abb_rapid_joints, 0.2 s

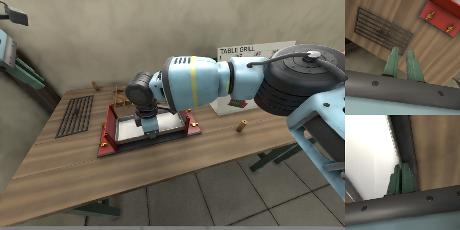R joints 133 -1 -105 83 104 -77 -24, 475 79 41, -1 0 -100, -96 -26 0, 3. L joints 145 66 -86 101 -84 101 -24, 513 390 249, 25 1 -97, -84 -50 -22, 16. Torso joints 344. Base. Head 0 47. Camera 216 0 424, 69 0 -73, 0 -100 0
T_ROB_R: MoveAbsJ [132.5,-1.5,-104.5,82.9,103.5,-76.8,-24.0], vmax, fine, tool0;
T_ROB_R: g_MoveTo 2.5;
T_ROB_L: MoveAbsJ [145.5,65.6,-86.3,101.2,-84.1,101.5,-23.7], vmax, fine, tool0;
T_ROB_L: g_MoveTo 16.2;
Set_torso [343.6];
Set_base [0.0,0.0,0.0];
Set_head [0.0,46.6];

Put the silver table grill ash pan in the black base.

T_ROB_R: MoveAbsJ [132.6,-1.5,-104.8,83.2,103.1,-76.4,-23.7], vmax, fine, tool0;
T_ROB_R: g_MoveTo 0.1;
T_ROB_L: MoveAbsJ [145.5,65.6,-86.3,101.3,-84.1,101.5,-23.7], vmax, fine, tool0;
Set_head [-0.1,46.5];
